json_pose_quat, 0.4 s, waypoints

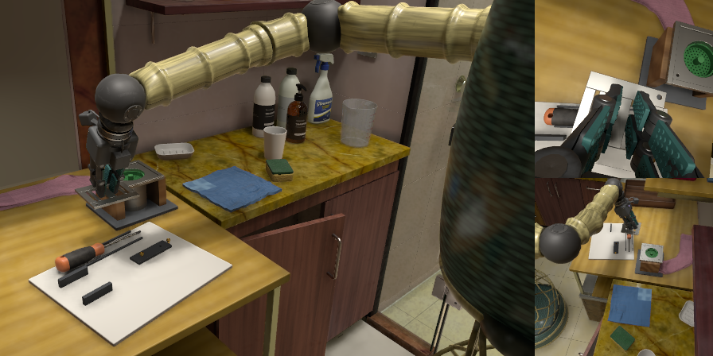R 841 120 161, 43 -12 -89, -27 -96 0, 16. Base. Camera 62 724 635, 48 -76 -43, -83 -56 6
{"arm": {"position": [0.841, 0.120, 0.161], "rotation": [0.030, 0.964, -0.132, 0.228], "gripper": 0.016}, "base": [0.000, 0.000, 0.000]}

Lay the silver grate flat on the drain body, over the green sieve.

{"arm": {"position": [0.916, 0.004, 0.147], "rotation": [0.025, 0.967, -0.109, 0.230], "gripper": 0.000}}
